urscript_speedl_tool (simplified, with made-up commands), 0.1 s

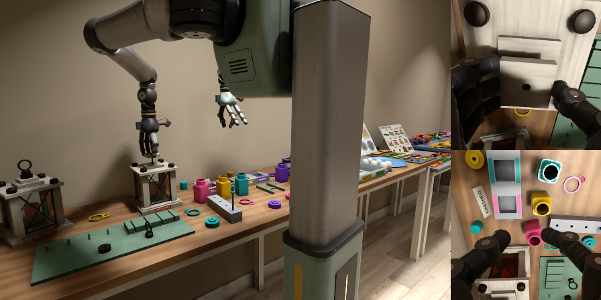R 6 96 1166, 0 100 -1, 61 -1 -80, 29, tips 0 -24 145, 23 102 129, 0 23 146, -23 101 131. L -315 198 1041, 0 100 0, 57 0 -82, 47, tips 0 33 145, 23 -32 146, 0 -32 146, -23 -32 146. Base. Camera 426, 0 18 98, 100 2 0

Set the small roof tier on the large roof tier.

right: speedl(in_tool([0.000, 0.000, 0.000, 0.00, 0.00, 0.00]), a=5)
right: rq_move(195)
right: set_thumb([0.000, 0.000, 0.000])
right: set_index([0.000, 0.000, 0.000])
right: set_middle([0.000, 0.000, 0.000])
right: set_ring([0.000, 0.000, 0.000])
left: speedl(in_tool([0.003, -0.001, 0.011, 0.00, 0.00, 0.00]), a=5)
left: rq_move(189)
left: set_thumb([0.000, 0.000, 0.000])
left: set_index([0.000, 0.000, 0.000])
left: set_middle([0.000, 0.000, 0.000])
left: set_ring([0.000, 0.000, 0.000])
set_base([0.000, 0.000, 0.00])
